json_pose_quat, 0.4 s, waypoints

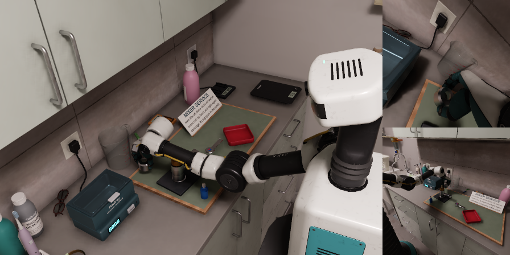R 696 -297 82, 0 0 -100, 96 -28 0, 40, tips 15 16 124, 24 72 125, 6 72 125, -10 43 56, -22 42 51. Base. Camera -9 564 1022, 40 -71 -59, -89 -45 -7
{"arm": {"position": [0.696, -0.297, 0.082], "rotation": [0.001, -0.799, -0.602, -0.002], "gripper": 0.040, "thumb": [0.015, 0.016, 0.124], "index": [0.024, 0.072, 0.125], "middle": [0.006, 0.072, 0.125], "ring": [-0.010, 0.043, 0.056], "little": [-0.022, 0.042, 0.051]}, "base": [0.000, 0.000, 0.000]}

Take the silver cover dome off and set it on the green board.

{"arm": {"position": [0.695, -0.298, 0.033], "rotation": [-0.002, -0.799, -0.601, -0.004], "gripper": 0.025, "thumb": [0.016, 0.040, 0.119], "index": [0.022, 0.060, 0.122], "middle": [0.006, 0.061, 0.121], "ring": [-0.010, 0.044, 0.055], "little": [-0.021, 0.042, 0.051]}}
